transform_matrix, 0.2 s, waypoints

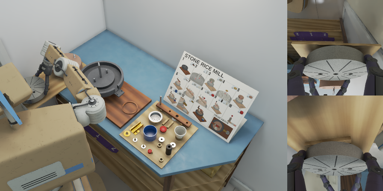R 555 -101 40, -8 52 -85, -99 -15 0, 126, tips 0 -76 145, 0 75 146. L 518 17 40, 23 -47 -85, 89 45 0, 126, tips 0 76 146, 0 -76 146. Base. Camera -673 -163 1229, 58 -28 -77, -43 -90 0
right matrix: 0.124 -0.989 -0.082 0.555 -0.841 -0.148 0.521 -0.101 -0.527 0.004 -0.850 0.040; gripper: 0.126; thumb: 0.000 -0.076 0.145; index: 0.000 0.075 0.146
left matrix: -0.389 0.891 0.234 0.518 0.759 0.454 -0.467 0.017 -0.522 -0.004 -0.853 0.040; gripper: 0.126; thumb: 0.000 0.076 0.146; index: 0.000 -0.076 0.146
base: 0.000 0.000 0.000

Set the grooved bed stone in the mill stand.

right matrix: 0.126 -0.989 -0.084 0.553 -0.839 -0.151 0.523 -0.091 -0.529 0.004 -0.848 0.041; thumb: 0.000 -0.074 0.146; index: 0.000 0.074 0.147
left matrix: -0.388 0.891 0.235 0.521 0.758 0.453 -0.469 0.007 -0.525 -0.004 -0.851 0.041; thumb: 0.000 0.075 0.146; index: 0.000 -0.074 0.146
base: 0.000 0.000 0.001
